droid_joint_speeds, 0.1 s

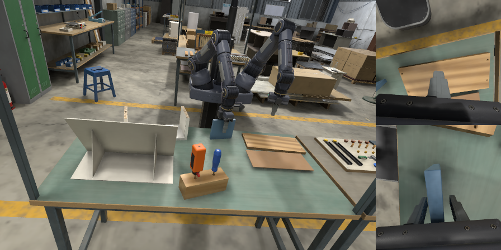R joints -30 62 -23 85 1 42 95, 518 -52 69, -1 0 -100, 98 22 0, 44. L joints -13 31 -21 105 -13 44 -14, 452 251 161, 0 0 -100, 30 95 0, 0. Torso joints 591. Base. Camera 1589 -356 682, -87 8 -49, 3 99 11

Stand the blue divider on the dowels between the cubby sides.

[0.05, 0.10, 0.01, -0.01, 0.01, -0.10, -0.02, 0.61, 0.00, 0.00, 0.00, 0.00, 0.00, 0.00, 0.00, 1.00, 0.000, 0.000, 0.000, 0.00]
